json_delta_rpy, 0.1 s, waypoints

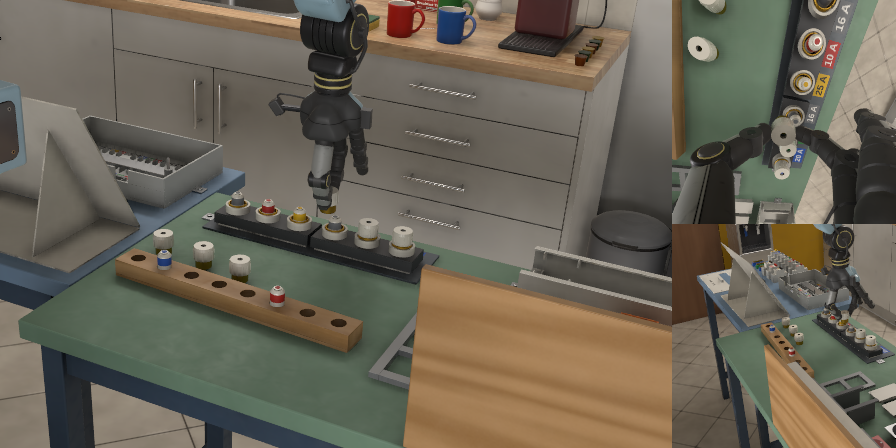R 842 -67 125, 7 2 -100, 96 26 7, 27, tips 0 -28 175, 30 99 175, 0 23 177, -30 103 173. Camera -410 -792 742, 79 45 -43, 51 -86 5

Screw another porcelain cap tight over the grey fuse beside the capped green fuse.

{"arm": {"position": {"x": 23.4, "y": -1.6, "z": -8.2}, "rotation": {"roll": -0.1, "pitch": -0.5, "yaw": 8.5}, "grip": 0.09, "thumb": {"thumb_x": 0.0, "thumb_y": 9.5, "thumb_z": -2.6}, "index": {"index_x": 0.0, "index_y": -0.4, "index_z": 0.2}, "middle": {"middle_x": 0.0, "middle_y": -14.8, "middle_z": -4.6}, "ring": {"ring_x": 0.0, "ring_y": 5.0, "ring_z": -3.0}}}
